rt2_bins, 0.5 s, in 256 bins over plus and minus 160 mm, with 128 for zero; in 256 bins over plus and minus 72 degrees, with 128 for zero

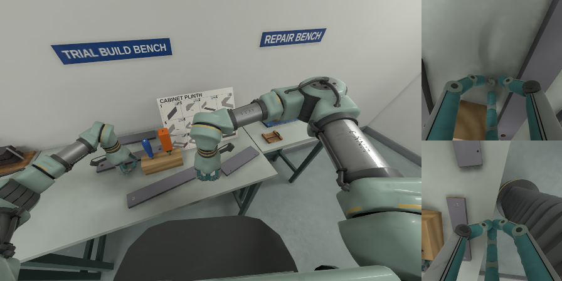R 383 -13 150, 0 0 -100, -100 6 0, 0, tips 0 -7 146, 7 4 147, -6 5 147. L 528 378 25, 0 0 -100, 45 89 0, 27, tips 0 22 147, 19 -11 147, -19 -11 147. Base. Camera 108 -4 622, 70 -5 -71, -7 -100 0

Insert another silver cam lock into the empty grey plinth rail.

0 128 128 128 128 128 128 255 128 128 128 128 128 128 129 128 127 128 128 121 128 128 128 205 128 128 128 128 128 128 128 128 128 128 128 128
